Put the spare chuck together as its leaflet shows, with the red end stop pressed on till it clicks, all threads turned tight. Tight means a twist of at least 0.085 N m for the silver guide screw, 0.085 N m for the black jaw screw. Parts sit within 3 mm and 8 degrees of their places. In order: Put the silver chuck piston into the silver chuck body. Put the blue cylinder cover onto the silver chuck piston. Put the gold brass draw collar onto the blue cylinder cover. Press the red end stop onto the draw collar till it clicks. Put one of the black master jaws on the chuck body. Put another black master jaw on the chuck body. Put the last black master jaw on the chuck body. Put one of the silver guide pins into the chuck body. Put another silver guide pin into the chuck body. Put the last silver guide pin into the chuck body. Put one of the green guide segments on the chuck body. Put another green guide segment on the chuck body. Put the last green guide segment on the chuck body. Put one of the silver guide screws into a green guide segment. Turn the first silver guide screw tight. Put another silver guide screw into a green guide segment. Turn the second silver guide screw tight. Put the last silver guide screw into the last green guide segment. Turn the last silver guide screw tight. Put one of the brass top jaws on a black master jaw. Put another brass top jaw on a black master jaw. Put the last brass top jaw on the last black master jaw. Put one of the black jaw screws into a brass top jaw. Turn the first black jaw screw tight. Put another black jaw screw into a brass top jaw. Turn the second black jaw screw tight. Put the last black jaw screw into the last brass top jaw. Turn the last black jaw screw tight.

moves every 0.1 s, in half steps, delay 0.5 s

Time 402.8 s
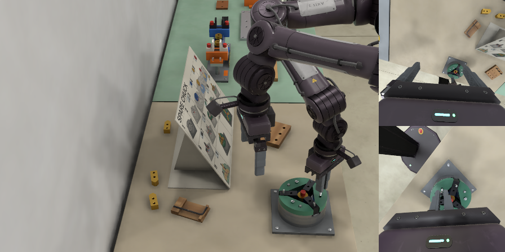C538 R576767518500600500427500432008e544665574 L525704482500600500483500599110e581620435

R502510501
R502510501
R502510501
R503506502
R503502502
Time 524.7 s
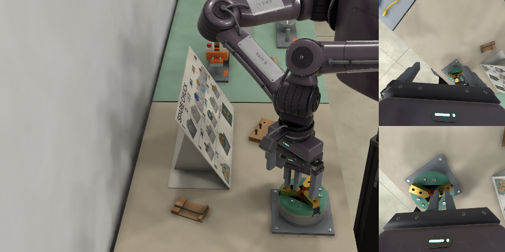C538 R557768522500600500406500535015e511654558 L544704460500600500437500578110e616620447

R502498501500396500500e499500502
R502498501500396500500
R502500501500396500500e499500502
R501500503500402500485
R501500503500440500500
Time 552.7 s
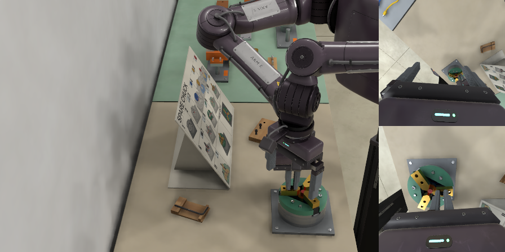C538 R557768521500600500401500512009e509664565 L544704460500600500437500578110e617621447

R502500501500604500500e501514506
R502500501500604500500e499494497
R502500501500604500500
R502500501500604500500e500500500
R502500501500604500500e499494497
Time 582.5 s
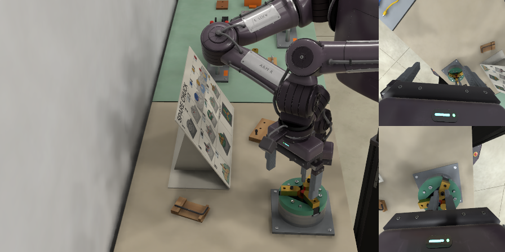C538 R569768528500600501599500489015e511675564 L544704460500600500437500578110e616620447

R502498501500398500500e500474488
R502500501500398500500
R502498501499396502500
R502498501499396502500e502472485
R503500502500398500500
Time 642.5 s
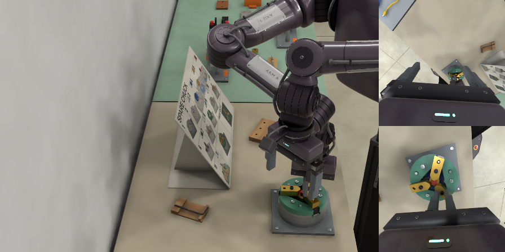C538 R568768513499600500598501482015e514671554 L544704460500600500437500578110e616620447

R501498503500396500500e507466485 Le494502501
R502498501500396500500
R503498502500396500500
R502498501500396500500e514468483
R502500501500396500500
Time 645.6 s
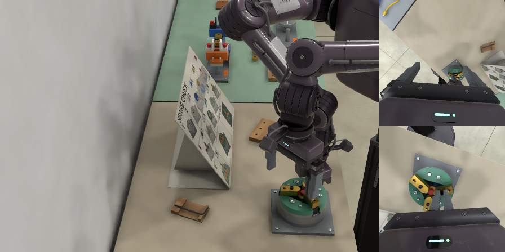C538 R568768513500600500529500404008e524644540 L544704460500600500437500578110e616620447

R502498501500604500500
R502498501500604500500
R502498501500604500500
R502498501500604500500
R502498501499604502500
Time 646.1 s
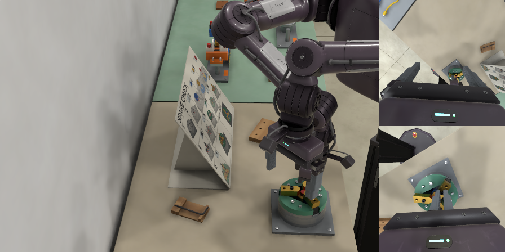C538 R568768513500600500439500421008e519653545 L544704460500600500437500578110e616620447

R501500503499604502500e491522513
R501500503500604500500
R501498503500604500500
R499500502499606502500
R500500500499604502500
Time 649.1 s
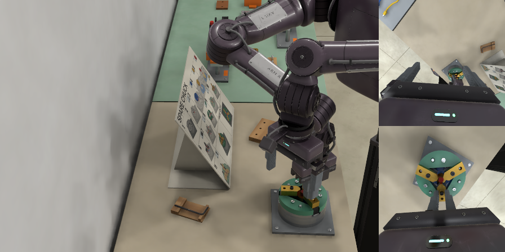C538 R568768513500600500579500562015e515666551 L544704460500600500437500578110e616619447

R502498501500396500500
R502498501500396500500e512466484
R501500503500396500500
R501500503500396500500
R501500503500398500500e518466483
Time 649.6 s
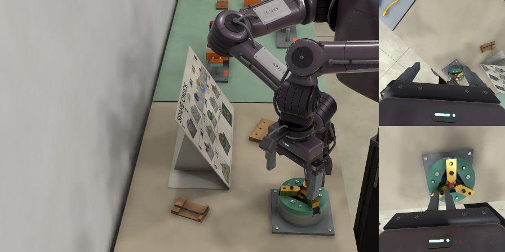C538 R568768514500600500490500599015e517658547 L544704460500600500437500578110e616620447

R502498501500396500500
R502498501500396500500e505486496
R501498503500396500500e499498502
R501498503500396500500e494502506
R502500501500396500500
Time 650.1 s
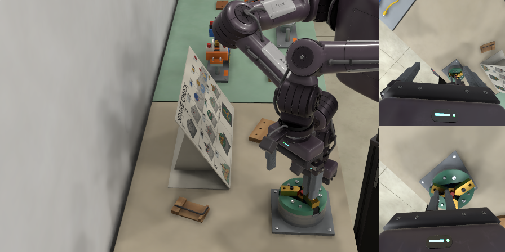C538 R568768514500600500411499545015e522649542 L544704460500600500437500578110e616619447

R502500501500396500500e500498500
R502498501500396500500e494508506
R501498503500396500500e499500502
R501500503500396500500e500498500
R502500501500396500500e500498500
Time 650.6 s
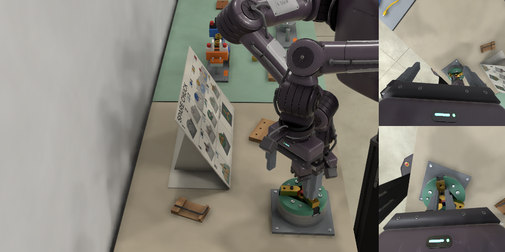C538 R568768513499600500410500457015e523647541 L544704460500600500437500578110e616620447

R502498501500404500485
R501498503500438500500
R501500503500476500500
hold
hold
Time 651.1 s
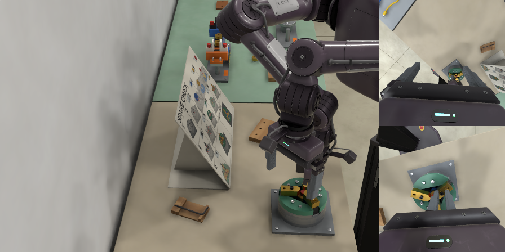C538 R568768513500600500498500400015e523646540 L544704460500600500437500578110e616619447

hold
hold
hold
R502498501500544500500
R502498501500590500500
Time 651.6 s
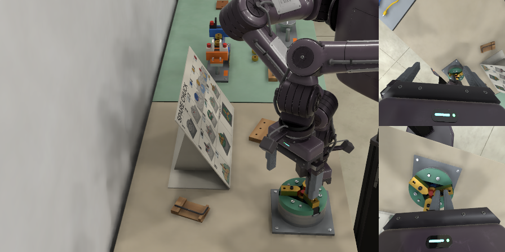C538 R568768513500600500526500403008e525644539 L544704460500600500437500578110e616620447

R501500503500604500500
R501500503500604500500
R501498503500604500500
R501498503500602500500
R501500503500602500500e489526514
R502500501499604502500
R501500503499604502500
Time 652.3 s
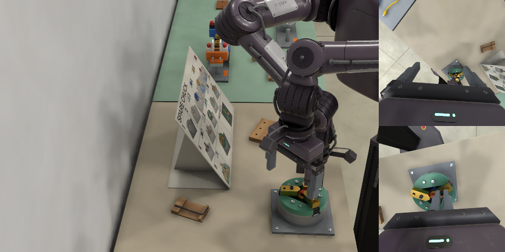C538 R568768513500600500472500404008e521649542 L544704460500600500437500578110e616620447

R501500503500604500500
R502500501500604500500
R502500501500604500500
R502500501500604500500
R503500502500602500500e497526512
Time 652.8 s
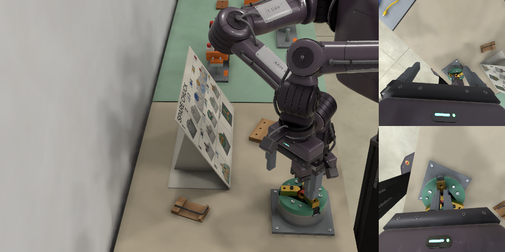C538 R568768513500600500402500481008e517660548 L544704460500600500437500578110e617620447

R503500502499602502500
R502500501500604500500
R502500501498604499500e497508508
R502500501498604499500e500494500
R502500501500604500500e499500502
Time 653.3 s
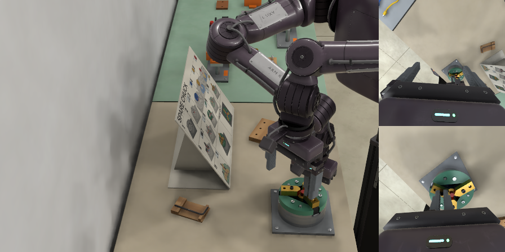C538 R568768513500600500432500573008e515668552 L544704460500600500437500578110e616620447

R502500501500604500500e500498500
R502500501500604500500
R502500501500604500500e500500500
R502500501500604500500e498494499
R500500500500604500500e501506503
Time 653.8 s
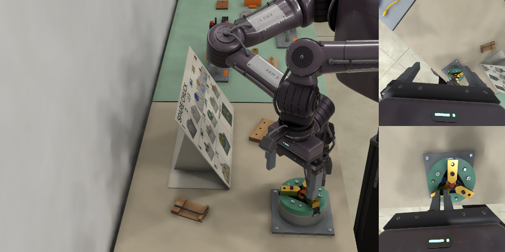C538 R568768514500600500525500597008e514671554 L544704460500600500437500578110e616620447

R500500500500604500500e499500502
R500500500499596502510
R502500501499560502507e502508501
R502500501500524500500
hold
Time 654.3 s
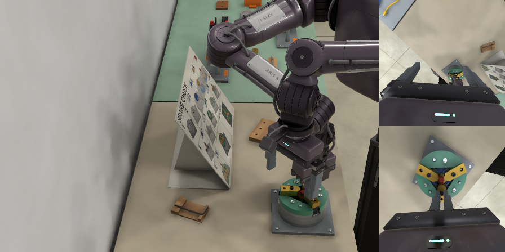C538 R568768514500600500592500540008e514671554 L544704460500600500437500578110e616620447

R502500501500494500500
R502498501500456500500
R502498504500420500500e501478491
R502498504500404500500
R502498501500402500500
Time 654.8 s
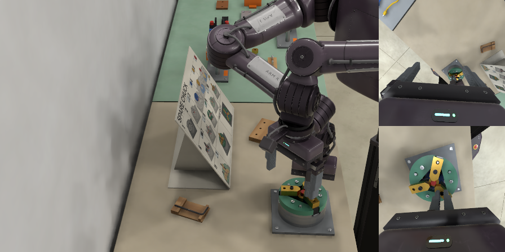C538 R568768513499600500596501473015e515672554 L544704460500600500437500578110e616620447

R502500501500402500500e503472488
R502498501500402500500
R502498501500402500500
R501498503500400500500e506468487
R501498503500400500500
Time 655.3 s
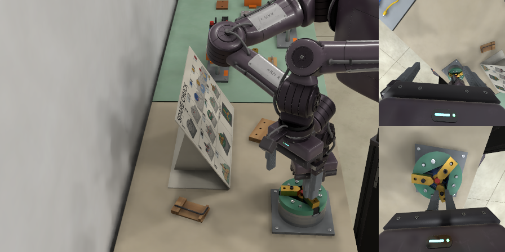C538 R568768514500600500595500533015e515668552 L544704460500600500437500578110e616620447

R503498502500402500500
R502498501500404500500e512470484
R502500501500402500500
R502498501500402500500
R501498503500402500500e515466484
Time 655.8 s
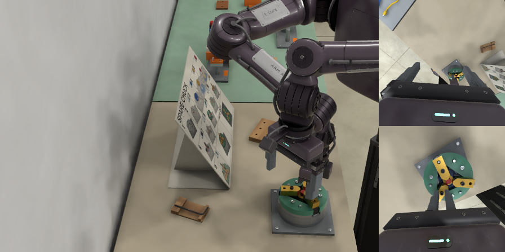C538 R568768513500600500528500596015e517659548 L544704460500600500437500578110e616620447

R501498503500402500500
R502498501500402500500
R501500503500402500500e504494498
R501498503500402500500
R501498503500402500500e499500502
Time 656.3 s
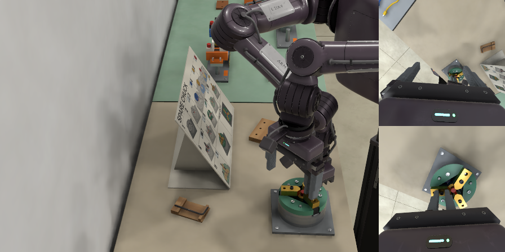C538 R568768513500600500438500579015e521651543 L544704460500600500437500578110e616620447

R502498501500402500500
R502500501500402500500e495502504
R502500501500408500485
R501500503500442500500
R502498501500478500500
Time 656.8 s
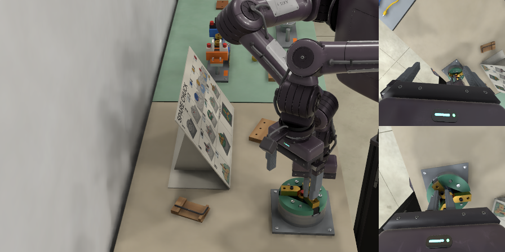C538 R568768514499600500400499495015e523647541 L544704460500600500437500578110e616620447

hold
hold
hold
hold
hold
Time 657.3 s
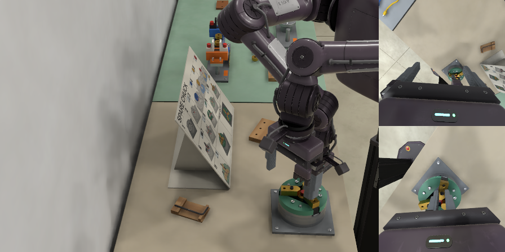C538 R568768513499600500428500430015e524646540 L544704460500600500437500578110e616620447

R501498503500542500500
R501500503500584500500
R501500503500598500500
R501500503497598501500
R502500501499598502500
R502500501500598500500
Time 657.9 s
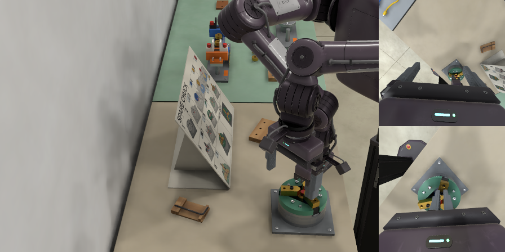C538 R568768513500600500430500429008e524645540 L544704460500600500437500578110e616620447

R502500501500598500500e488526516 Le494502501
R502500501500598500500
R502500501500598500500
R502500501500598500500
R502500501500598500500e490524515
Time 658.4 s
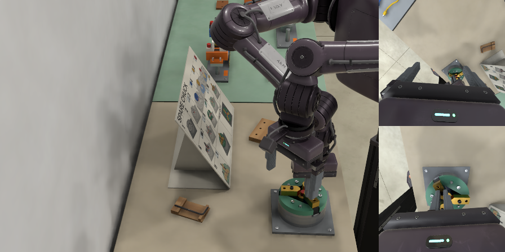C538 R568768513500600500402500519008e518656546 L544704460500600500437500578110e616620447

R502500501499598502500
R502500501499600502500
R502500501500598500500
R502500501500598500500e493522515
R502500501498598499500
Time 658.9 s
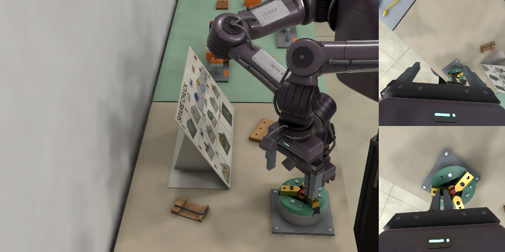C538 R568768514500600500459500591008e515664550 L544704460500600500437500578110e616620447

R502500501500598500500e498510506
R502500501500598500500e501498498
R502500501500598500500
R502500501500598500500e496496502
R500500500500600500500e498494499
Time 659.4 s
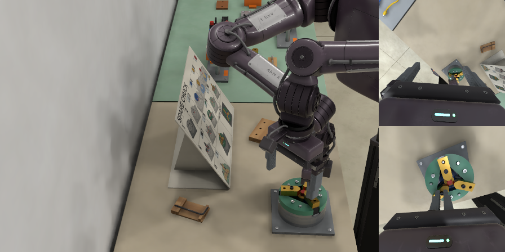C538 R568768513500600500542500591008e515670553 L544704460500600500437500578110e616620447

R500500500500592500510
R502500501499558502507
R502500501499522502500
R502500501500504500500
R501498503500494500500
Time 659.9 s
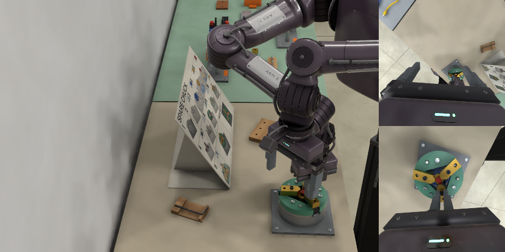C538 R568768514500600500600500509008e514671554 L544704460500600500437500578110e616620447

R501498503500458500500e498482496
R502498504500420500500
R503498502500404500500
R502500501500402500500
R502498501500402500500e504470486
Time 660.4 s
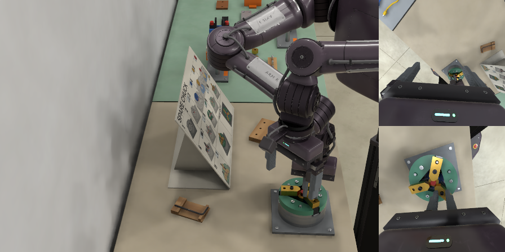C538 R568768513500600500596501473015e514673555 L544704460500600500437500578110e616620447

R502498501500402500500
R502498501500400500500
R501498503500400500500e505470489
R502498501500402500500
R502500501500402500500
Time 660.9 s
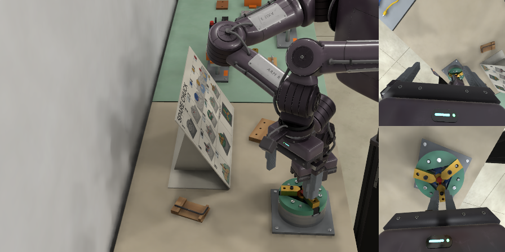C538 R568768514500600500591500541015e515668552 L544704460500600500437500578110e616620447

R501500503500402500500e511472483
R501498503500402500500
R503498502500402500500
R502498501500402500500e515468484
R502498501500402500500
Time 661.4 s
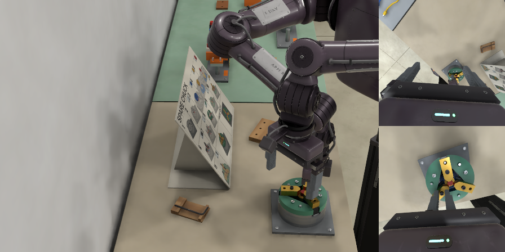C538 R568768513500600500510500599015e517659547 L544704460500600500437500578110e616619447

R501498503500402500500
R501498503500402500500
R501498503500402500500e505490496
R501500503500402500500e500496500
R502500501500402500500e500500500
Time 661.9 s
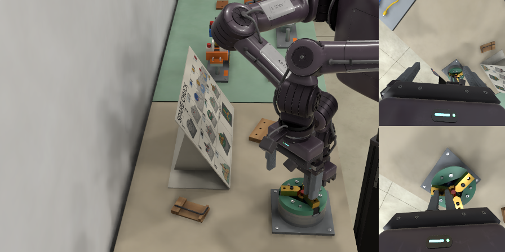C538 R568768513500600500425499566015e521650542 L544704460500600500437500578110e616620447

R502498501500402500500e499498502
R502498501500410500485e494502506
R502498501500442500500
R501500503500478500500
R501500503
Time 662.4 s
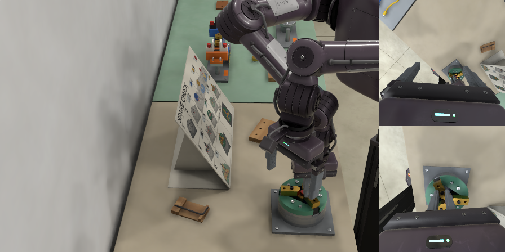C538 R568768514499600500403499477015e523647541 L544704460500600500437500578110e616620447

hold
hold
hold
hold
R501500503500544500500
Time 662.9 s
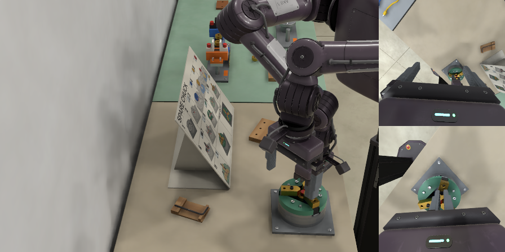C538 R568768513500600500429500429008e523647541 L544704460500600500437500578110e616620447

R501500503500588500500
R501500503500602500500
R502500501498602499500
R502500501498602499500
R502500501500602500500e489528514
R500500500500602500500
R500500500500604500500
